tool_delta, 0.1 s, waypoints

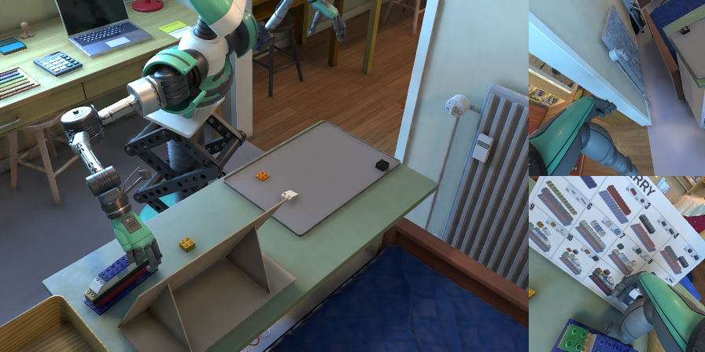R -280 1009 891, -2 100 0, 72 1 -70, 41, tips 14 19 124, 24 75 125, 6 75 125, -10 40 65, -21 39 59. L 245 905 1932, 0 100 0, -92 0 38, 96, tips 15 12 123, 21 -106 124, 4 -106 125, -13 -107 122, -28 -104 102. Base. Camera 1115, 1 64 77, 100 -1 0

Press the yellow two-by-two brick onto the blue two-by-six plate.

R596488527500501497501t500499500i500500500m500500500r500500501l500501499 L500500500 B500500500
